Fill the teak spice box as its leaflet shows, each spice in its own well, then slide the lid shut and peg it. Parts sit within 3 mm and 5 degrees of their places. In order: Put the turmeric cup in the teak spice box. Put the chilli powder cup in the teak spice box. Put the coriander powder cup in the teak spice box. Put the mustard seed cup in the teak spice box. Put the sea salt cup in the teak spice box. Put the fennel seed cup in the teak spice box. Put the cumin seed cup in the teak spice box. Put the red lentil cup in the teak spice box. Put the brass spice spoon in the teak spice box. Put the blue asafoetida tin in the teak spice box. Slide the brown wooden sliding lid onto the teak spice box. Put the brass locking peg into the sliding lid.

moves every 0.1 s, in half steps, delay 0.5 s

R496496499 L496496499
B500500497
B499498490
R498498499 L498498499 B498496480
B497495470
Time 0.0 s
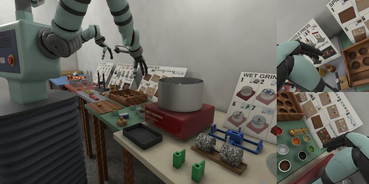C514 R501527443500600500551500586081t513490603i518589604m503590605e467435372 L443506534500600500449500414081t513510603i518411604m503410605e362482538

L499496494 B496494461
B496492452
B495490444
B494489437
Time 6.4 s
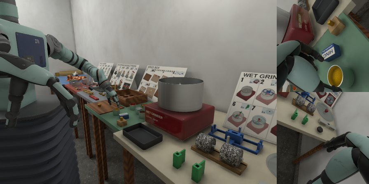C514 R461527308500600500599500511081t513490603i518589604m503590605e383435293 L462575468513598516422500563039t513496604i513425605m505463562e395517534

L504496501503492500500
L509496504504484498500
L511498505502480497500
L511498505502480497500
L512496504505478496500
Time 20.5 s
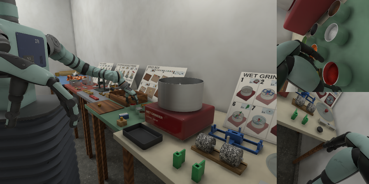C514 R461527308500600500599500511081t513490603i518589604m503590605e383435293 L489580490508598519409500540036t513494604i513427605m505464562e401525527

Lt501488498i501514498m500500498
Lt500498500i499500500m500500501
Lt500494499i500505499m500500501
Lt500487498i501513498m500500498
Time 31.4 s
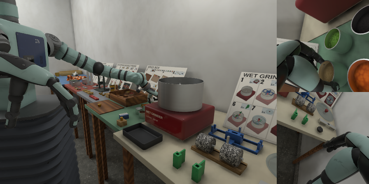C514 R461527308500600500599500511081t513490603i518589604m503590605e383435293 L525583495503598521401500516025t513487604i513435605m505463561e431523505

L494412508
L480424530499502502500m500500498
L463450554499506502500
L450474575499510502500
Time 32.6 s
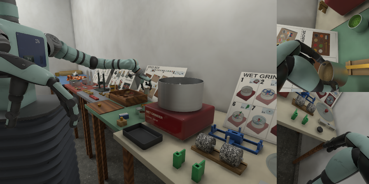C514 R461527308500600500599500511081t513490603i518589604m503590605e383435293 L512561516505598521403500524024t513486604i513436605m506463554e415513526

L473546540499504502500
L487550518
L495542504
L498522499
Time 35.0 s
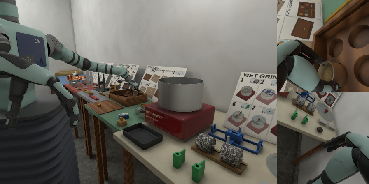C514 R461527308500600500599500511081t513490603i518589604m503590605e383435293 L492578545507598519407500536025t513486604i512436605m505462553e399516532

Lt501491499i501509499
Lt501500500i499500500
Lt502501500i499499500
Lt501501500i499499500
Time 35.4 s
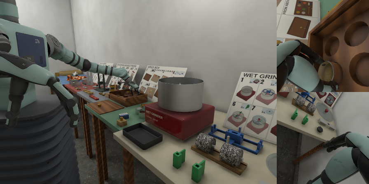C514 R461527308500600500599500511081t513490603i518589604m503590605e383435293 L492581545507598519407500536025t512486604i512436605m505462553e400518531

Lt501502500i500499500
Lt500503500i500498500
Lt500505500i500494500m500501504
Lt500504500i500496500m500502506
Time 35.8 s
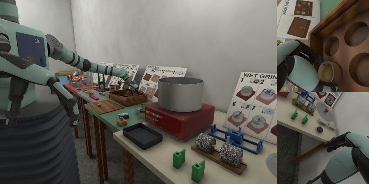C514 R461527308500600500599500511081t513490603i518589604m503590605e383435293 L492580545507598519407500536027t511487604i512434605m505462553e400518531

L498498499t501502500i501497500m500502506
Li501500500m500500505
L498486499m500499504
L498464499
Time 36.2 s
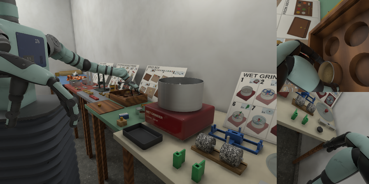C514 R461527308500600500599500511081t513490603i518589604m503590605e383435293 L492580545507598519407500536030t512490604i512432605m505462553e400518531

L500448493500498500500e495466516
L505440479496496502500
L515448459490492503500t500504500i500496500
L525470436485488504500
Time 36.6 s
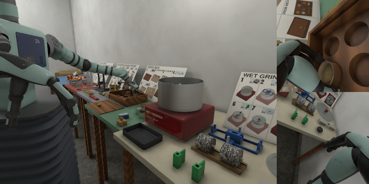C514 R461527308500600500599500511081t513490603i518589604m503590605e383435293 L492580545507598519407500536034t513493604i513429606m505464560e400518531

L532486419479484505500
L535494412478482506500t500501500
L533496410478482506500
L533496410478484503500
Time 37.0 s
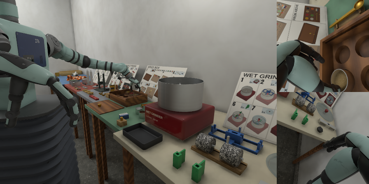C514 R461526308500600500599500511081t513490603i518589604m503590605e383435293 L494569541505599516405500532035t513494604i513428606m505463562e400511534

L533496410476484502500
L533496410476482502500
L532498409477482501500
L533498408477482501500
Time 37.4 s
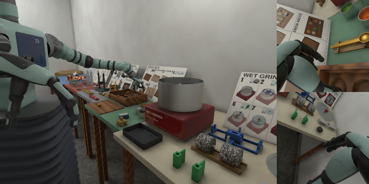C514 R461527308500600500599500511081t513490603i518589604m503590605e383435292 L501568524500600503402499521040t513496604i513425606m505463562e405512532

L532498409477482501500
L531500411478482499500
L531506414480484497500
L528520421484488498500
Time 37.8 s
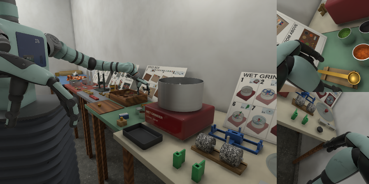C514 R461527308500600500599500511081t513490603i518589604m503590605e383435293 L509567503498599485400500508040t513496604i513425606m505463562e413515526

L522528437491492498500
L514528458
L505520479498500499500
L500506493
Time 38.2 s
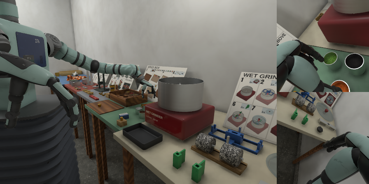C514 R461527308500600500599500511081t513490603i518589604m503590605e383435293 L516568483501595469400499494040t513496604i513425606m505463562e421520518

hold
hold
hold
hold
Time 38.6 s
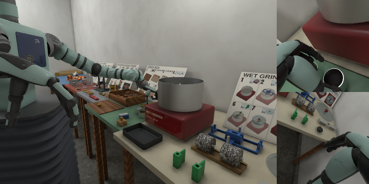C514 R461527308500600500599500511081t513490603i518589604m503590605e383435293 L521574470503593463401499489040t513496604i513425606m505463562e426525508

hold
L498498503
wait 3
L499514502
L499532502t500497500i500502500
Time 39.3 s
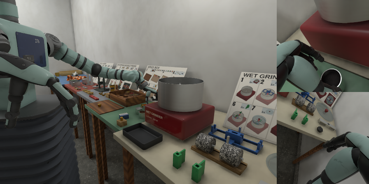C514 R461527308500600500599500511081t513490603i518589604m503590605e383435293 L521575470503593463401499490040t513496604i513425606m505463562e427525507

L499534502t500496500i500504500
L499526502t500499500i500500499
L497512500t500494500i500505500
Lt500499500i500502500
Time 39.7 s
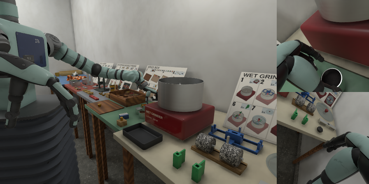C514 R461527308500600500599500511081t513490603i518589604m503590605e383435293 L521575470503593463401500490040t513496604i513425606m505463562e427525507

Lt500495500i500507500
Lt500489499i501513499m500500497
Lt500496500i500504500m500500501
Lt500501500
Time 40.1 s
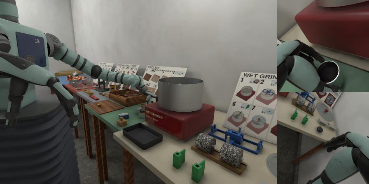C514 R461527308500600500599500511081t513490603i518589604m503590605e383435293 L521583470503593463401499490035t513493604i513428605m505463562e427528505

Lt500493499i500508499m500500501
Lt501484498i501516497m500500497
Lt501479496i502520495m500500497
L499494502m500500497
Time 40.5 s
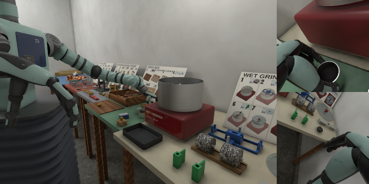C514 R461527308500600500599500511081t513490603i518589604m503590605e383435293 L521583470503593463401499490026t513488604i513435605m505463561e427528505

L499472502t502478495i503521495m500500497
L497446500
L496422502500498500500m500500497
L495410506500496500500
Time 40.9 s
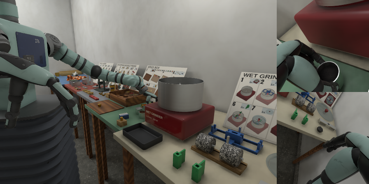C514 R461527308500600500599500511081t513490603i518589604m503590605e383435293 L521582470503593463401500490025t513487604i512436605m505463560e427528505

L491426518500488500500
L488450533500480500500t502480496m500500498
L483474547498472499500
L479490556498466499500
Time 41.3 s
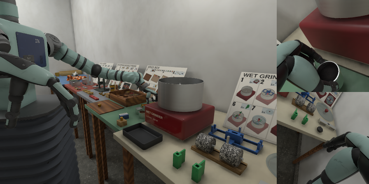C514 R461527308500600500599500511081t513490603i518589604m503590605e383435293 L521575470504593463401500489024t513486604i513436605m506463557e427526507

L477496558500464500500m500499498
L477498558502464501500
L477498558500462500500
L477498558500462500500e477500518
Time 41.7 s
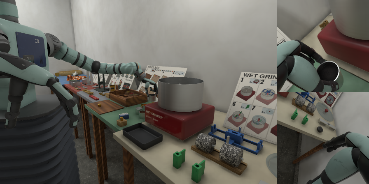C514 R461527308500600500599500511081t513490603i518589604m503590605e383435293 L520561475509593464403500478024t513486604i513436605m506463555e425521513

L479498556500464500500
L479498556500464500500t502480496i502520495
L479498556500464500500
L477498558502464501500
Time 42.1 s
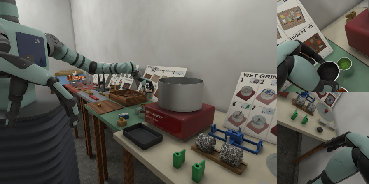C514 R461527308500600500599500511081t513490603i518589604m503590605e383435293 L516561489518593467412500452025t513487604i513437605m506462553e418522519

L479498556502462501500
L479496556500462500500
L479498556500464500500
L479498556502464501500
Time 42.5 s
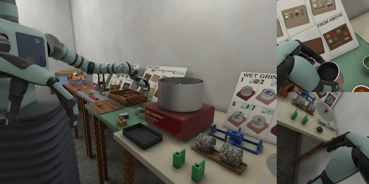C514 R461527308500600500599500511081t513490603i518589604m503590605e383435293 L511561501527592473430500429025t513487604i513437605m506462552e413523522

L480498555502462501500e499498502
L480498555500462500500
L481500553500466500500
L483506547502468501500
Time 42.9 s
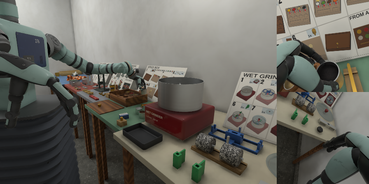C514 R461527308500600500599500511081t513490603i518589604m503590605e383435293 L506561516534592483456500410025t513487604i513437605m506462552e409524524

L487526535502476501500
L491544523500486500500
L495548511500492500500
L496542502
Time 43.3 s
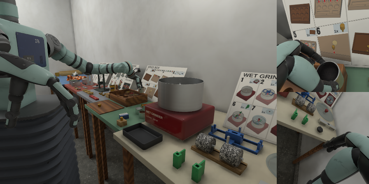C514 R461527308500600500599500511081t513490603i518589604m503590605e383435293 L502561529537593493482499402025t513487604i513437605m506462552e408524524

L497522500
hold
hold
hold
